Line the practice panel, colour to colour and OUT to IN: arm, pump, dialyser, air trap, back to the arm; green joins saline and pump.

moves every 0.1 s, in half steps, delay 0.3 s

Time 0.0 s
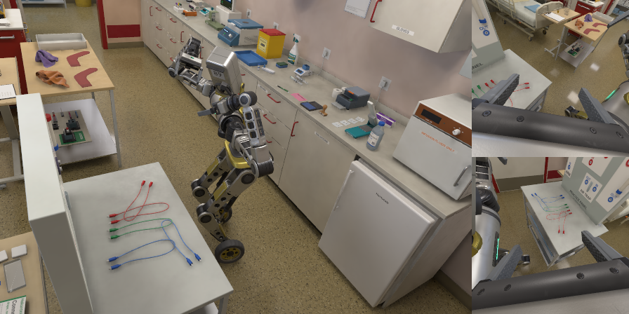C536 R456678653494558419407467483110e431701735 L487677574423551538546505589110e553711526

hold
B500500502
B500500507
B500500514
B500500522
B500500529
B500500536
L502500499 B500500542
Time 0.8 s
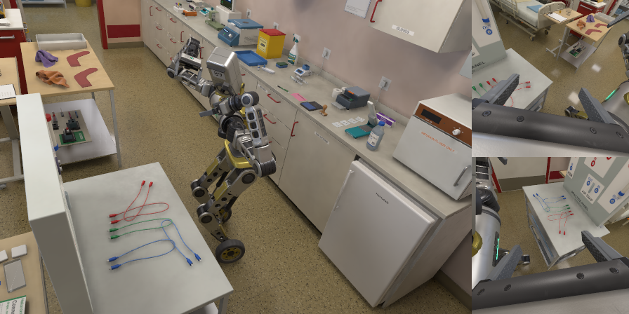C536 R456678651497558419408467481110e429701733 L489677573421551535543505590110e555711527

B500500548
B500500553
B500500559
R501500497 B500500564
B500500568
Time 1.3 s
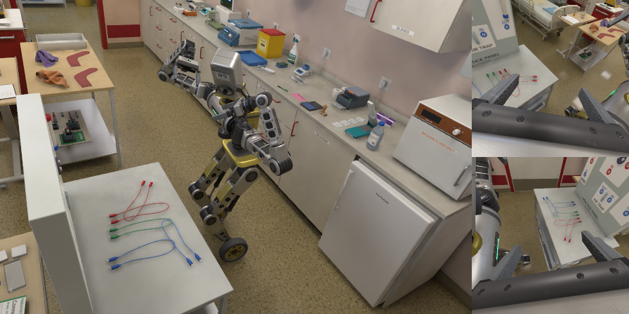C536 R457678640509558419412467466110e418701718 L502677569417551522529505596110e574712533

B500500572
B500500576
B500500578
B500500580
B500500582
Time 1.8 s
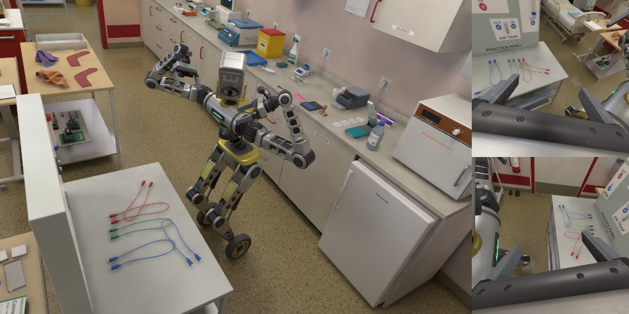C536 R463678624530558424423467445110e405701690 L524677567414551500503505600110e601712549

B500500583
B500500582
B500500582
B500500581
B500500580
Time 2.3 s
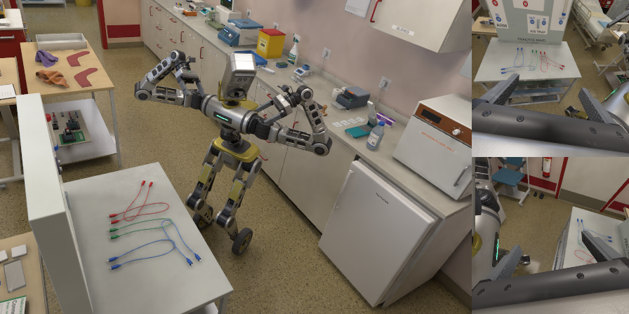C536 R473678608550558436442467426110e399701652 L548677570417551476475505597110e629712579

B500500577
B500500574
B500500571
B500500567
B500500562
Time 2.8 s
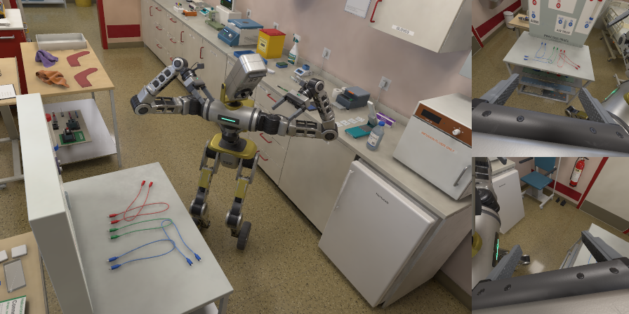C536 R490678594568558456470467410110e405701614 L574677583430551450444505583110e646712615

R498500501 B500500557
B500500552
B500500546
B500500539
B500500533
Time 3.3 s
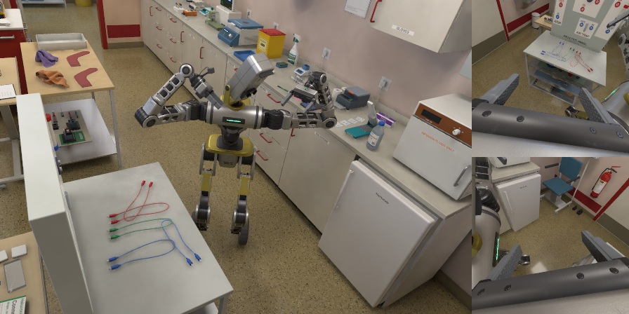C536 R505678588577558474492467406110e418701586 L589677598444551435426505567110e652712647

B500500526
B500500519
B500500512
L499500498 B500500506
B505500501
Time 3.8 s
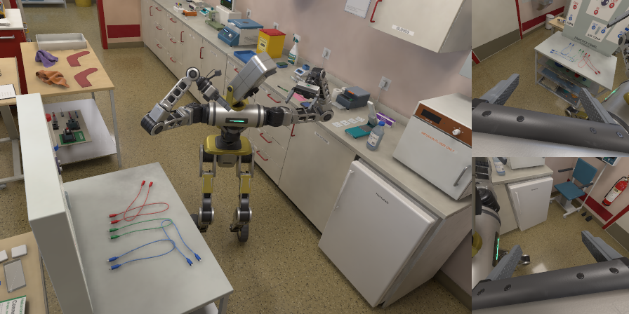C536 R514678586580558484505467406110e428701572 L595677607453551428418505557110e651712665

B514500499
B525500500
B535500501
B544500501
R499500498 B552500500
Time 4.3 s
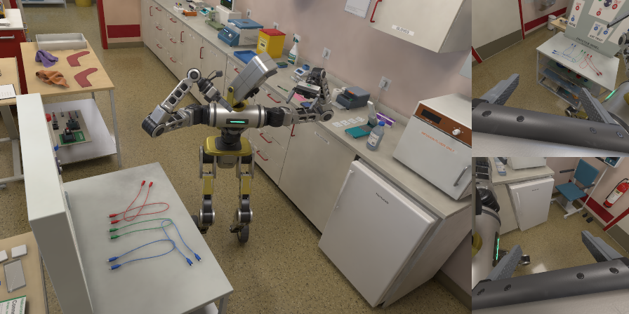C536 R515678583580558485506467406110e430701568 L596677604454551427417505556110e651711665

B558500500
B562500500
B565500501
B566500501
B566500500
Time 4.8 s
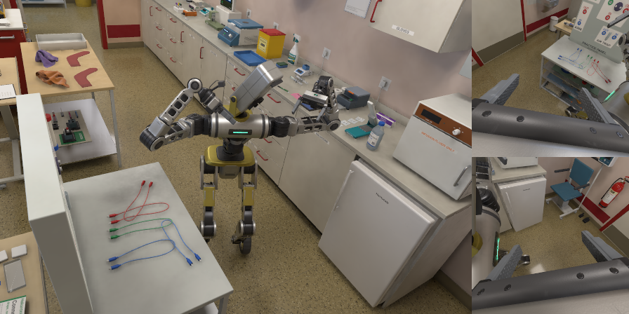C536 R519678555580558485506467406110e434701542 L600677577454551427417505556110e655711640

B563500500
R500500500 B559500500
B553500501
B545500501
B536500500
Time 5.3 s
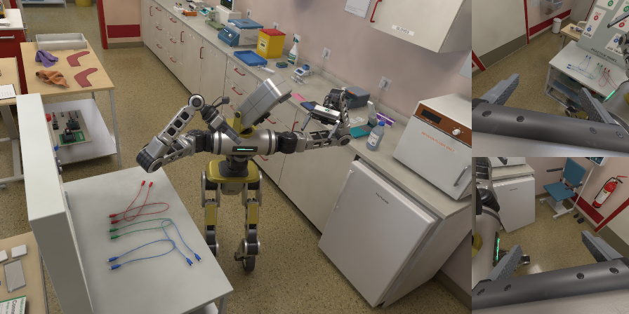C536 R524678519580558485506467406110e439701507 L605677541454551427417505556110e660711605

B527500500
B517500500
hold
B500500496
B499500489
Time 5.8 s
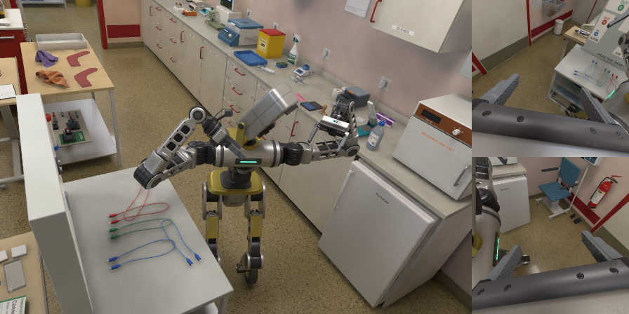C536 R527678499580558486507467406110e443701483 L608677520454551427417505555110e663711582

B500500480
B501500472
B501500465
B501500458
L499500498 B500500450
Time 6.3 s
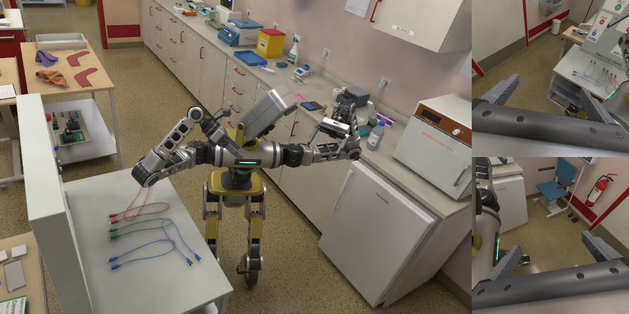C536 R524678499579558482502467406110e440701485 L606677517451551429419505559110e664711576

B500500444
R498500501 B500500439
B500500434
B500500429
B500500425
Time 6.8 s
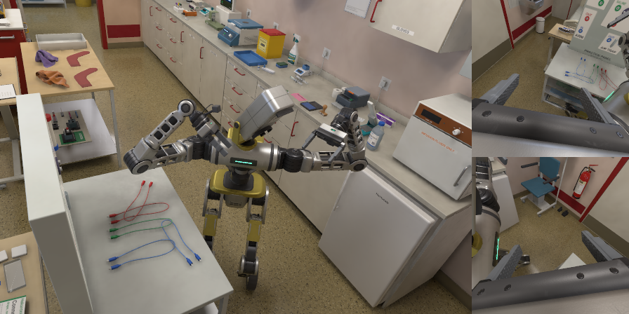C536 R512678502575558468485467407110e428701502 L596677504439551439432505573110e664711554

B500500423
B500500421
L498500501 B500500419
B500500418
B500500419
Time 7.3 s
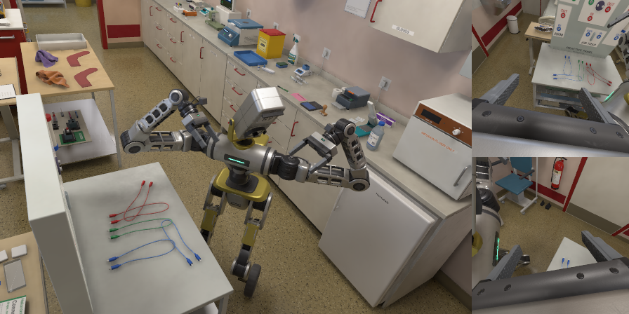C536 R496678511563558448459467415110e415701534 L577677490424551459455505589110e656711519

B500500420
B500500422
B500500425
B500500429
B500500433
